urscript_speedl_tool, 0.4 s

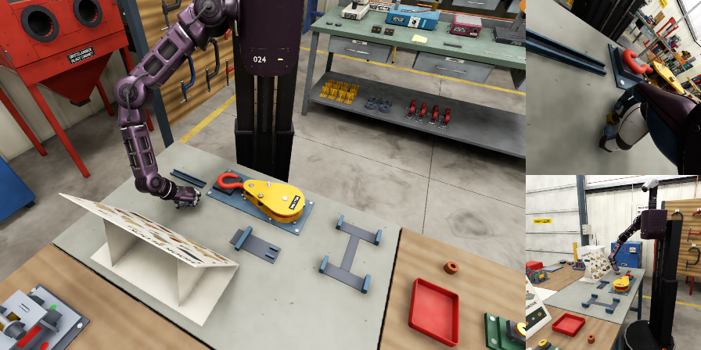R -256 789 626, 1 100 0, 89 0 45, 19, tips 14 17 90, 14 62 92, 5 36 62, -9 34 55, -18 32 50. Base. Camera 787, 1 71 71, 100 -2 0

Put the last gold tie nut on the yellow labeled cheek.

speedl(in_tool([0.001, -0.001, 0.003, 0.00, 0.00, 0.00]), a=5)
rq_move(216)
set_thumb([0.002, 0.013, 0.000])
set_index([0.004, -0.014, -0.001])
set_middle([0.000, 0.000, 0.000])
set_ring([0.000, 0.000, 0.000])
set_little([0.000, 0.000, 0.000])
set_base([0.000, 0.000, 0.000])
